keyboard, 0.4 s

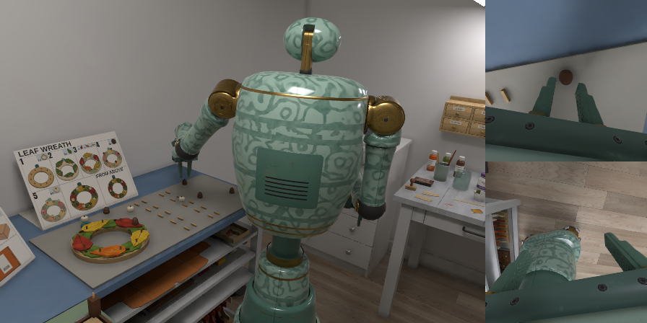R 467 741 1420, 0 100 0, 97 0 -25, 110. L -233 671 1665, 0 100 -1, 88 0 48, 31. Base. Camera 1530, 2 33 94, 100 -6 0

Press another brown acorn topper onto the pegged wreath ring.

L> f4
